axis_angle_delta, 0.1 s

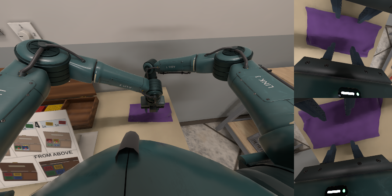R 510 -88 66, -13 1 -99, 7 100 0, 46. L 423 -81 68, 21 -2 -98, -10 -99 0, 47. Base. Head -8 48. Camera 107 -11 526, 66 -9 -74, -14 -99 0

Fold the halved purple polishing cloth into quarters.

right position: -0.5 -0.2 -2.8; rotation: 0.44 -0.82 0.35 0.1; gripper: 6.0
left position: 0.3 0.1 -2.9; rotation: 0.00 0.04 -1.00 1.7; gripper: 6.0
base: 0.0 0.0 0.0
head: 0.1 0.0
